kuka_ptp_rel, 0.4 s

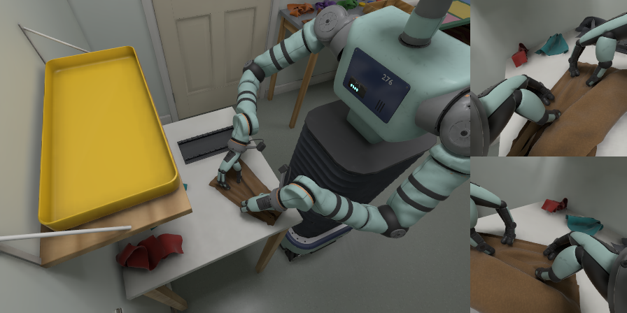R joints 45 36 -53 103 47 -64 87, 499 -25 16, -7 44 -90, 99 13 -1, 27, tips 12 19 105, 18 60 105, 4 59 105. L joints 21 14 -21 110 43 -86 66, 474 62 15, -4 -44 -90, -100 2 4, 20, tips 12 -23 104, 18 -56 105, 4 -54 104. Torso joints 227. Base. Camera 673 336 709, -26 -53 -80, -91 40 3

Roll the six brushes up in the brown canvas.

R: PTP_REL {A1 -1.24, A2 -0.70, A3 0.86, A4 0.84, A5 -2.42, A6 -2.06, A7 3.53}
R: GRIP(32.4)
R: SET_middle({middle_x -0.2, middle_y 3.7, middle_z 0.9})
L: PTP_REL {A1 0.98, A2 0.52, A3 0.13, A4 -1.14, A5 1.63, A6 0.45, A7 -1.32}
L: GRIP(30.7)
L: SET_thumb({thumb_x -0.2, thumb_y 3.9, thumb_z 0.0})
L: SET_index({index_x 0.0, index_y -2.6, index_z 0.2})
L: SET_middle({middle_x 0.3, middle_y -6.4, middle_z 0.0})
